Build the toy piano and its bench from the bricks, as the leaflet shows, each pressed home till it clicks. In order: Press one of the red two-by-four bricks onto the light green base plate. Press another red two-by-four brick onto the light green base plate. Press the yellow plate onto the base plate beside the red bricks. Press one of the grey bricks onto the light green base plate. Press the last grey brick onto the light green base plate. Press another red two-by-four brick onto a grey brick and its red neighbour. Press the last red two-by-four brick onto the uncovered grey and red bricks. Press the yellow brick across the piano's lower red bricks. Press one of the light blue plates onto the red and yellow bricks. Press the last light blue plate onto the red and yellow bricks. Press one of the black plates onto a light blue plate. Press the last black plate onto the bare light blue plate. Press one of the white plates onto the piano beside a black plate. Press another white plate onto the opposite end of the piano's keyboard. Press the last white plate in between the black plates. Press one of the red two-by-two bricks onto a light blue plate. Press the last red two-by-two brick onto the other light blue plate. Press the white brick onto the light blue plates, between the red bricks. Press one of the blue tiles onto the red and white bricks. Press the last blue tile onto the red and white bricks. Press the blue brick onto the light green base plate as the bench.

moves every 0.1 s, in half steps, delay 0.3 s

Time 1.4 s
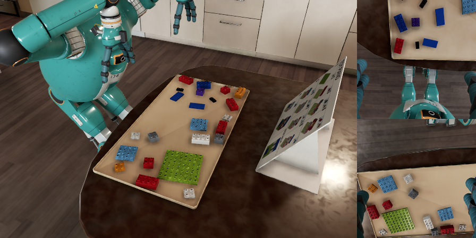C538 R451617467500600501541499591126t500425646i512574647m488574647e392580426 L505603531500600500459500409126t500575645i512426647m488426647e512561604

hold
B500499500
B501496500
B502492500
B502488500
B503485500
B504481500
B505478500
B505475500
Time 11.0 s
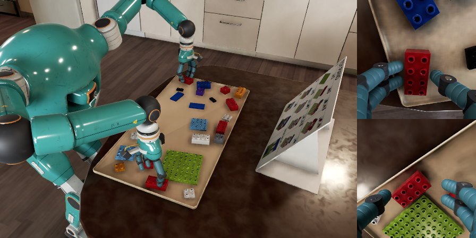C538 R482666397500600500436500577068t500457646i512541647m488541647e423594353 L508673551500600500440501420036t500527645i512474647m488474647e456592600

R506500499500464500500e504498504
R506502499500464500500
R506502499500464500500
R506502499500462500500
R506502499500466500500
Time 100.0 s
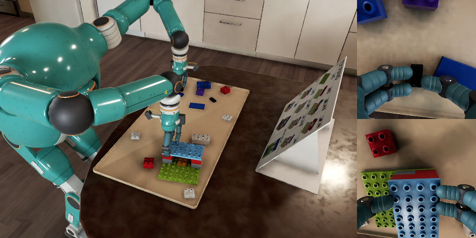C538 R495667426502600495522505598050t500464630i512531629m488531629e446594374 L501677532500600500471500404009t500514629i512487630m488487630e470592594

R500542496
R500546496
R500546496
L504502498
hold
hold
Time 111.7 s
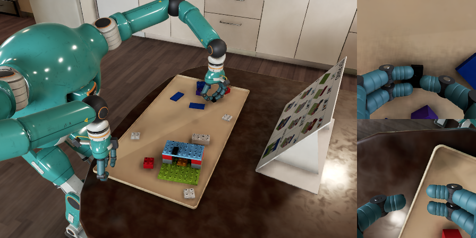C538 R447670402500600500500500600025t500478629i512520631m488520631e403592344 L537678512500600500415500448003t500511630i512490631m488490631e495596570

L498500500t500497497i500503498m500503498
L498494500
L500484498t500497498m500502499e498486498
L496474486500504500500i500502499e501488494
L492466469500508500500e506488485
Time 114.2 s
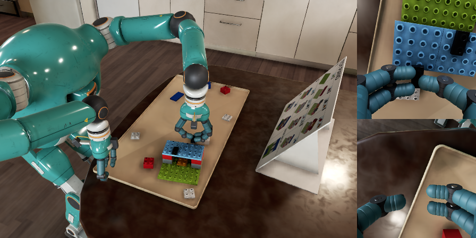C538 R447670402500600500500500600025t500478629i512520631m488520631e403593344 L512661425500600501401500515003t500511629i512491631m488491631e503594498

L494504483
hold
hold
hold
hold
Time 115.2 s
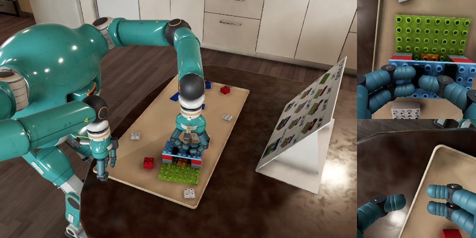C538 R447670402500600500500500600025t500478629i512520631m488520631e403593344 L510663417500600499402500522003t500511629i512491631m488491631e500596491

L500506500
hold
hold
L500500500500496500500
L498496500500492500500
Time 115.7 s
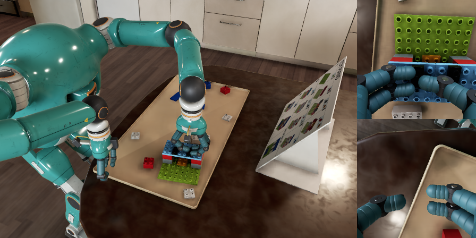C538 R447670402500600500500500600025t500478629i512520631m488520631e403593344 L510665417500600499402500522003t500511629i512491631m488491631e500597491

hold
hold
L500502500
L500506500
hold
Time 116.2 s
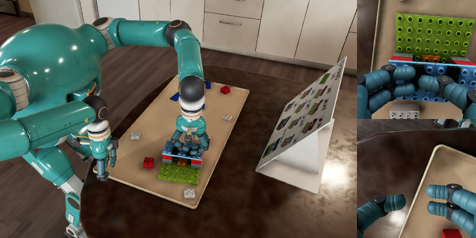C538 R447670402500600500500500600025t500478629i512520631m488520631e403593344 L510664417500600499402500519003t500511629i512491631m488491631e500597491

hold
Lm500502499
Lt500497498
Lm500503499
L500498502500498500500
L502496504
L505496506
L505498506
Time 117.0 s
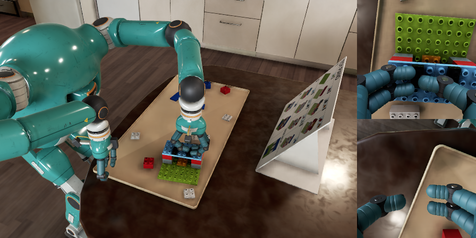C538 R447670402500600500500500600025t500478629i512520631m488520631e403593344 L510665417500600499402500518003t500511629i512491631m488491631e501597491

L502502504m500502499
L502506500
hold
hold
L500504500m500503498
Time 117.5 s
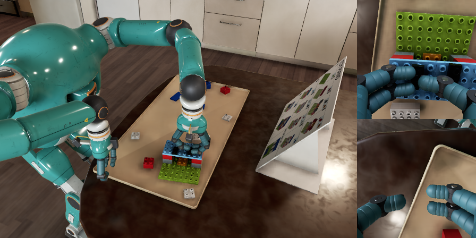C538 R447670402500600500500500600025t500478629i512520631m488520631e403593344 L511664418500600499402500518003t500511629i512491631m488490631e501597492

hold
hold
L502500502
L502498504
L504498504
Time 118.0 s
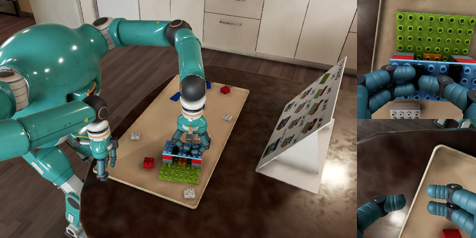C538 R447670402500600500500500600025t500478629i512520631m488520631e403593344 L511665418500600499402500518003t500511629i512491631m488490631e501597492

L504498504t500498499i500501500m500502499
L502502504
L500506502
hold
hold
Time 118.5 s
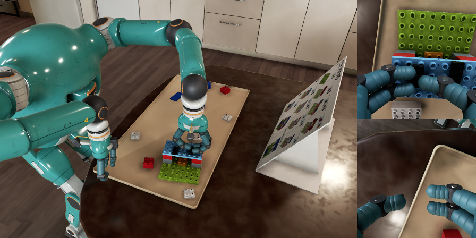C538 R447670402500600500500500600025t500478629i512520631m488520631e403593344 L512664419500600499402500518003t500511629i512491631m488490631e501597493

L500500498500496500500t500497498i500502499m500503498
L498496496
L493496493500498500500
L493498491t500498499
L495502494
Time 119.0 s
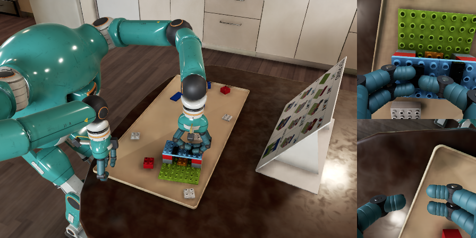C538 R447670402500600500500500600025t500478629i512520631m488520631e403593344 L511664419500600499401500516003t500511629i512491631m488490631e501597493

hold
L500504500m500502499
L500506500
hold
hold
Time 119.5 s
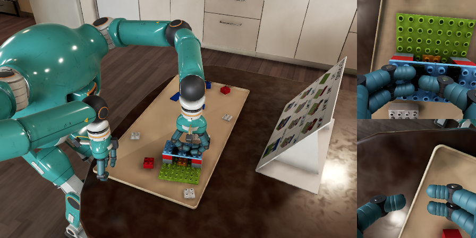C538 R447670402500600500500500600025t500478629i512520631m488520631e403593344 L510664417500600499401500516003t500511629i512491631m488491631e501597492

L500508500
L498514500m500503499
L498516500t500497499
L500514500t500497498
L500514500m500503499
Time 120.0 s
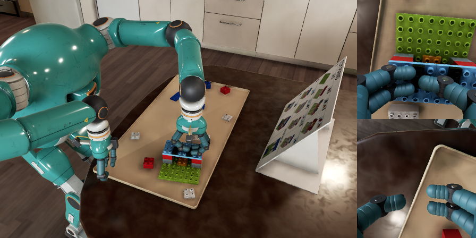C538 R447670402500600500500500600025t500478629i512520631m488520631e403593344 L510666417500600499401500516003t500511629i512491630m488491631e501598492

hold
hold
R506500513 L500508500t500497499m500502500
R510500531 L500502500t500499500i500501500m500501500
R514500551e557492522 Lt500501500i500499500m500499500
R517500564 L500500500t500502500i500498500m500498500
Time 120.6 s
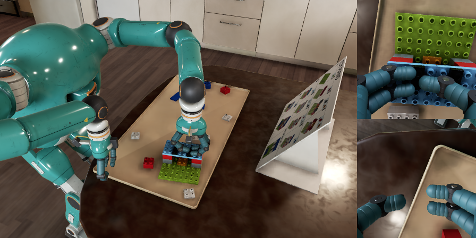C538 R447670403500600500500500600025t500478629i512520631m488520631e404593345 L510666417500600499401500516003t500511629i512491630m488491630e501598492

R523500578 L498498500t500504500i500496500m500496500
R524500588 L500496500t500503500
R524500592 L500486500
R524500592e584500569 L502478504500496500500i500498500m500498500
R522500590e574496570 L515482525500486500500
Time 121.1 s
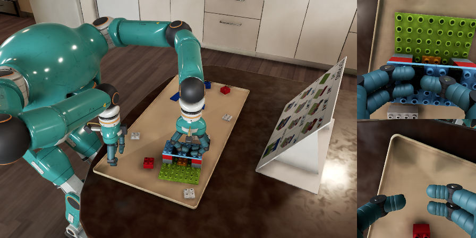C538 R452670422500600499500501600025t500478629i512520631m488520631e425593355 L510666417500600499401500516009t500515629i512488630m488488630e501597492

R522500586 L527492547500476500500t500501501i500498501
R521500576502498500500 L537502562500468500500m500499501e519486558
R517500562 L542510568500464500500
R511500547 L542510570500462500500
R508500533 L542510570500462500500
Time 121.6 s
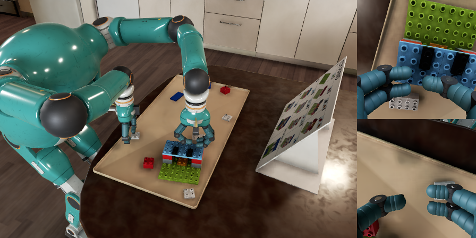C538 R459670445500600499500501600025t500478629i512520631m488520631e445593374 L516663426500600499400500499012t500516629i512486630m488486630e504594500

R504500518 L542510570500464500500
L542510570500464500500
L542510570502462500500
L540512570502462502500
L542510570500464500500
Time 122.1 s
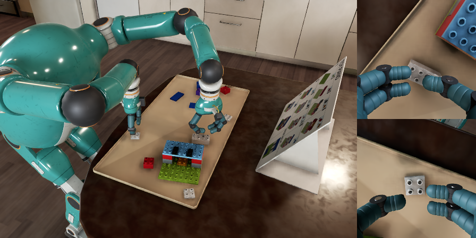C538 R461670453500600500500500600025t500478629i512520631m488520631e450594381 L528665446501600499407500464013t500516630i512486631m488486631e508594518

L542510570500464500500e499496548
L542510570500462500500
L542510568500462500500
L540510568500464500500
L537508562500468500500
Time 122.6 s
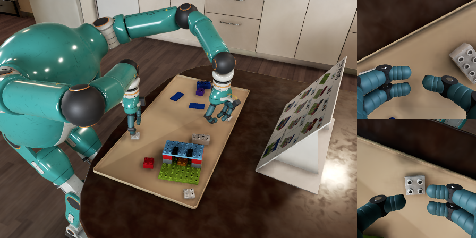C538 R461670453500600500500500600025t500478629i512520631m488520631e450594381 L539668465500600500426500433013t500516630i512486631m488486631e508594532

L527508547502476500500
L520506532502482500500
L512502517
L503500506500498500500
hold
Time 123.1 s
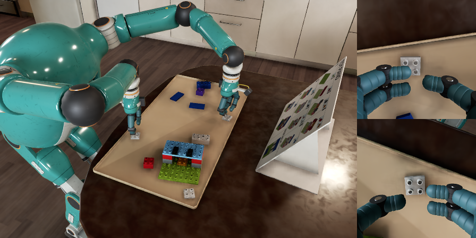C538 R460670453500600500500500600025t500478629i512520631m488520631e450594381 L548670480500600500446500416013t500516630i512486631m488486631e507596540

hold
R500522498500502500500 Lt500504500i500496500m500496500
R500542496 Lt500505500i500494500m500494500
R500538498
R500522500
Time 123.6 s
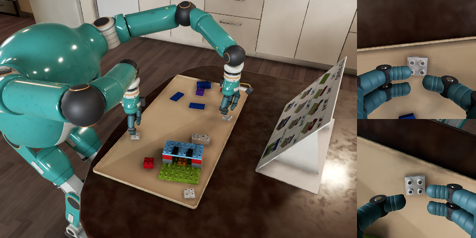C538 R460672453500600500500500600025t500478629i512520631m488520631e450595381 L548670480500600500447500415014t500516630i512485631m488485631e507596541

hold
R500502500
hold
hold
R500502500t500505500i500495500m500495500 L502522500
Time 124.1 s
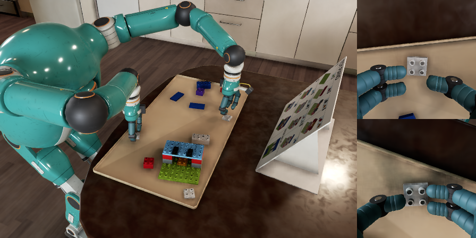C538 R460677452500600500500500600025t500478629i512520631m488520631e451599381 L548670480500600500447500415024t500521630i512480631m488480631e507596541

R500504500 L502542498500498500500
R500506500t500505500i500495500m500495500 L502540498
Rt500499500i500499500m500495500 L500522500
R500502498t500501498i500498499m500499499 L500510500
R500500498t500503497i500497498m500498498
R500494498
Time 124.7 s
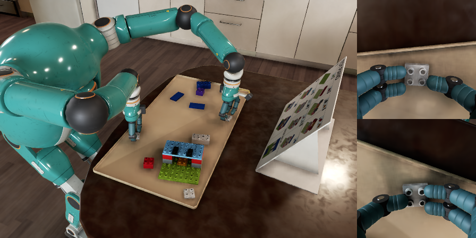C538 R460678453500600500500500600019t500481630i512517631m488517631e451599381 L548678480500600500448500415024t500521630i512480631m488480631e508599540

R502484498i500497499m500498499
R509474491500502500500
R522468479500504500500t500504499e486474483 Le502500500
R540466461500506500500m500497499
R553468448500510500500
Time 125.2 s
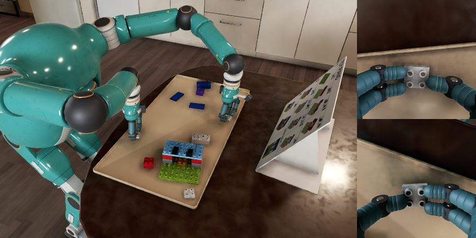C538 R461675451500600500501500600019t500481629i512517631m488517630e450597380 L549678480500600500448500415024t500521630i512480631m488480631e508599540

R560470441500512500500
R565470436500512500500
R565470436500512500500
R563472437500512500500e482488482
R556480443500512500500 Le500494500
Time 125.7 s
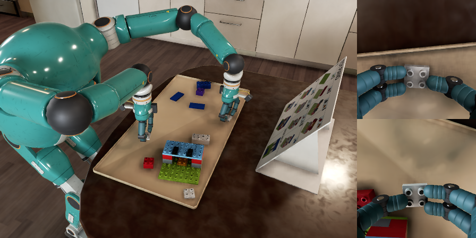C538 R476666438500600500510500599019t500481630i512517631m488517630e443593372 L549678480500600500448500415024t500521630i512480631m488480631e508599540

R549486452498510500500
R538494464498506500500
R525502475500504500500
R515500488
hold
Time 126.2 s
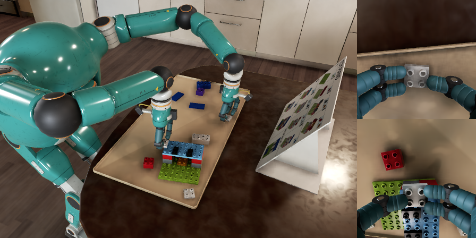C538 R490661423499600500519500598019t500481630i512517631m488517630e441592369 L548678480500600500448500415024t500521630i512480631m488480631e508599540

R500500500
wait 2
R500504500498500500500
R502508502
R502510502498498500500
R500510502
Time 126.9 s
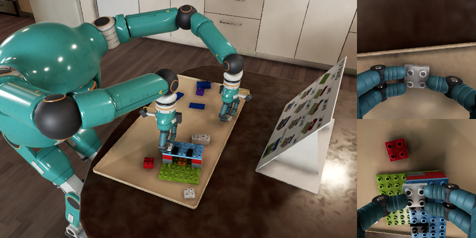C538 R492661422500600500520500598019t500481630i512517631m488517630e441592369 L549678480500600500448500415024t500521630i512480631m488480631e508599540

R500508500
R502504500
R502504500
hold
R500504500
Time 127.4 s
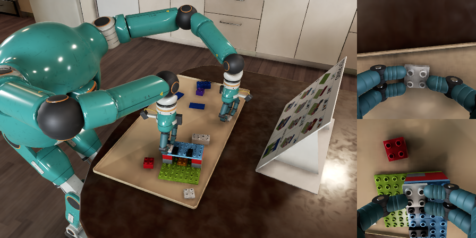C538 R493663422500600499519501598019t500481630i512517631m488517630e442593369 L549678480500600500448500415024t500521630i512480631m488480631e508599540

R500504500
hold
R500502500
hold
hold
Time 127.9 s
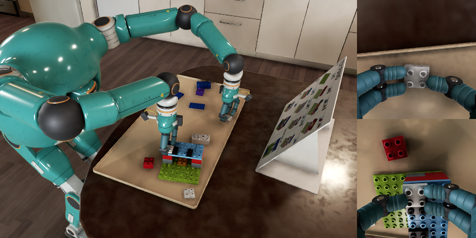C538 R493664422500600499519501598019t500481630i512517631m488517630e442594369 L549678480500600500448500415024t500521630i512480631m488480631e508599540

R500510500
R500518500
R500522500
R500522500
R500520498
R500520498
hold
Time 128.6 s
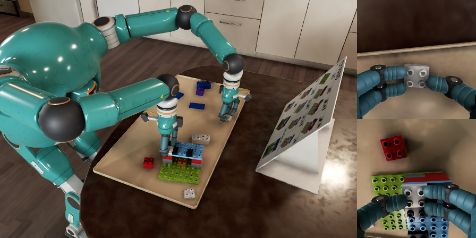C538 R493666422500600499519501598019t500480629i512516630m488516630e442595370 L548678480500600500448500415024t500521630i512480631m488480631e508599540

L502500500
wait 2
R500512498t500502500i500498500m500499500 L502504500t500494500i500505500m500505500
R500504498t500501500i500499500m500499500 L502506500
R500502498t500498500i500501500m500502500 Lt500494500i500505500m500505500
R500500498t500497500i500503500m500503500 L502502500t500500499i500501499m500501499
R500498498t500496500i500504500m500504500 Lt500498497i500502498m500502498
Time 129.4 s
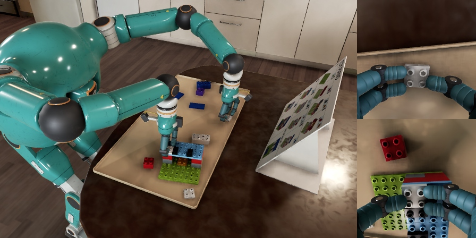C538 R493666422500600499519501598019t500480629i512516630m488516630e442595370 L548678480500600500448500415019t500518630i512482631m488482631e508599540

R500496500t500498500 L502500500t500497497i500503498m500503498
R500486502i500503500m500503500 L500492500
R500478496500498500500 L498484498i500502500m500502500
R501480472500494500500i500502501m500502501 L492474485500498500500t500497499m500501500
R502488443500490500500 L485466470500494500500
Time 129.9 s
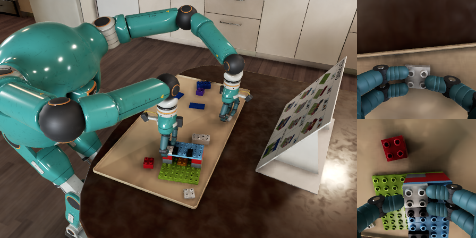C538 R493664422499600499519501598026t500477629i512520630m488520630e442594369 L549678480500600500448500415018t500518630i512483630m488483630e508599540

R501500419500488500500e466500464 L472468445500490500500t500498499i500502499m500502499
R500512407500486500500e459504458 L463474426500488500500e503486451
R499518401502484500500e457512459 L458478414500488500500e503484437
R501520397502484500500e460514462 L456478408500486500500e500484430
R501522397500484500500 L453480407500484500500
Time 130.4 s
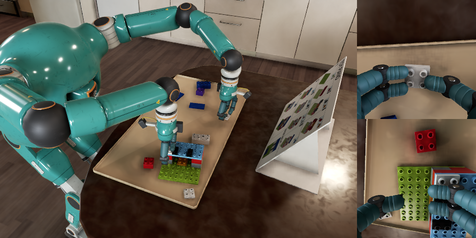C538 R493663406500600499510501599028t500477629i512521630m488522630e434594362 L543670469500600500453500412018t500518630i512482631m488483631e508595533

R501522401500484500500 L454482409500484500500
R500518413500486500500 L456482410500486500500
R500514428500488500500 L456482408498486500500
R500512446500490500500 L456482408498486500500
R502508462500494500500 L456486412500486500500
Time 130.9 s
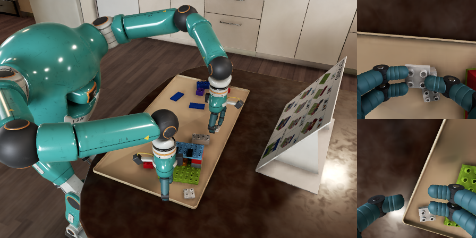C538 R493668379500600500495500600028t500477629i512521630m488522630e424598353 L530664444500600500466501406018t500518630i512482631m488483631e507592513

R502504480498496500500 L459492418500486500500
L466498431500488500500
L476500448498492500500
L484500466498494500500
L492500483
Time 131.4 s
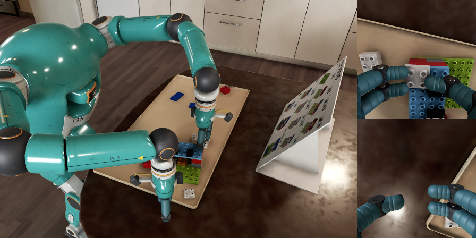C538 R494670370500600500489500599028t500477629i512521630m488522630e422600351 L519661421500600500479500402018t500518630i512482631m488483631e500593493

R500500500 L497500494
hold
L500500500
Rt500501500
Rt500503499i500498499m500498499 L500504502502500500500
Rt500501500i500500501m500500501 L500508502506502499500
Rt500502500i500499500m500498500 L498512502506502499500
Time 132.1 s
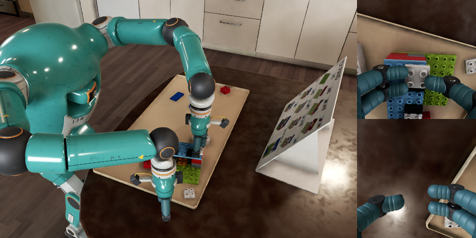C538 R494670370500600500489500599028t500477629i512521630m488522630e422600351 L517661416500600500481500402018t500518630i512482631m488483631e498594488

Rt500503499i500498499m500498499 L498512500506502497500
L498508500
Rt500500501i500499500m500499500 L498504500502500500500
Rm500500501 L500504502
Ri500501501
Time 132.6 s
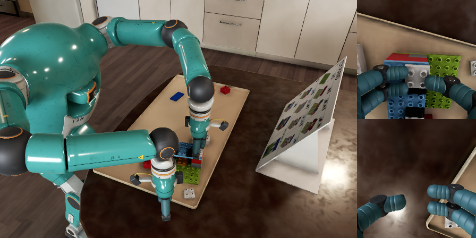C538 R494670370500600500489500599023t500480628i512520630m488520630e422600351 L516664416501600504480504402018t500518630i512482631m488483631e497595486

L500504500
Rt500499500 L500506500
hold
L500502500
Lt500497499i500503499
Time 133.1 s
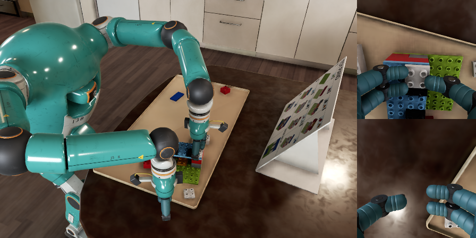C538 R494670370500600500489500599023t500479629i512520630m488520631e422600351 L516665416501600504480505402018t500518630i512482631m488483631e497596486

hold
L500504500t500497498i500503498
L500510500e500498500
L500518500e500502498
L500522500t500497499
L500524500
hold
L500522500
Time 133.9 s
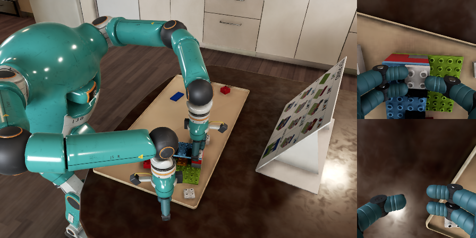C538 R493670370500600500489500599024t500479629i512520630m488520631e422600351 L516666416501600504480504402019t500518628i512482630m488482630e497596486

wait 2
L500512502t500498500i500503500
L500504502t500499500i500501500m500501500
L500502500t500501500i500499500m500499500
L500500500t500502500i500497500m500497500
L500498500t500503500
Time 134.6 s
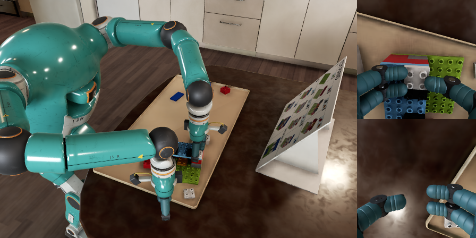C538 R493670370500600500489500599024t500479629i512520630m488520631e422600351 L516666416501600504480504402019t500518628i512482630m488482630e497596486

R502500502 L500496500
R510500513e511494507 L500486500t500502500
R521500528e524492515 L500478504i500499500
R535500542 L509480527500494500500t500502501m500499501
R544500555500500500500 L518488552500488500500
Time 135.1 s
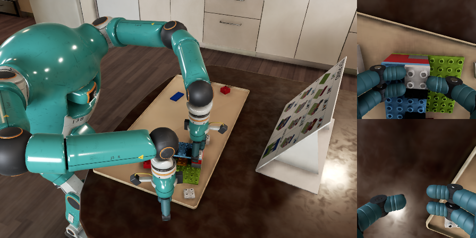C538 R494670370500600500489500599024t500479629i512520630m488520631e423600352 L516665416501600505480505402024t500521628i512479630m488479630e497595486

R547500559 L524496574498484500500
R544500555 L528504589498480500500
R535500542 L529508595498478500500
R523500530 L529506595500480502500i500499501e518486589
R512500515 L531506595500480502500
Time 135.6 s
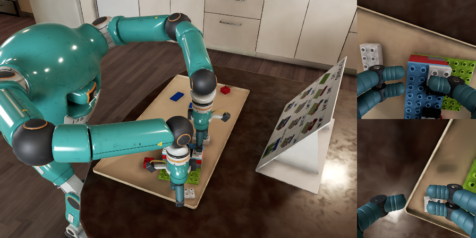C538 R505670383500600500489500599024t500479629i512520630m488520631e436601361 L520662429501600504490504401027t500523629i512479630m488479631e503590502

L531506595500478500500
L529508597500478500500
L529506597500480500500
L531506597500480500500
L531508595498480500500e490498576
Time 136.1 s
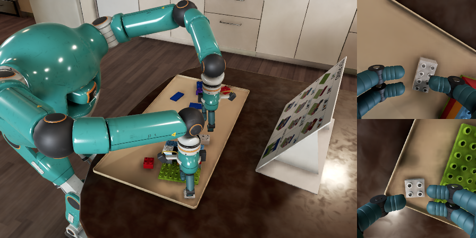C538 R509670389500600500489500599024t500479629i512520630m488520631e439602364 L529664455500600503510503401028t500523629i512478631m488479631e507588526

L531508595498478500500e486496572
L531504595500478500500
L529506595500480500500
L529508595500480500500
L531506595500478500500
